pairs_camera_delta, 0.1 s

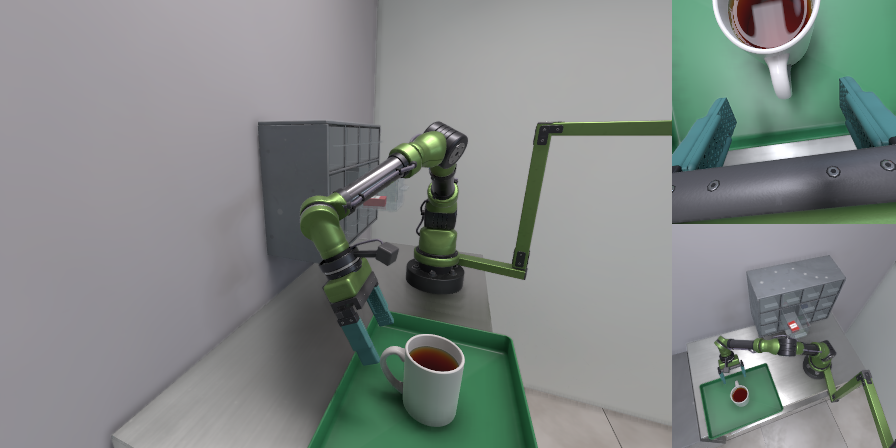R 69 187 503, 44 89 9, -37 27 -89, 94. Camera 440, 0 -96 -29

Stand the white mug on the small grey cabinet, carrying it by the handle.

position x=+2 y=+5 z=+1 rotation rx=+0.1 ry=+0.1 rz=+0.0 grip=-40
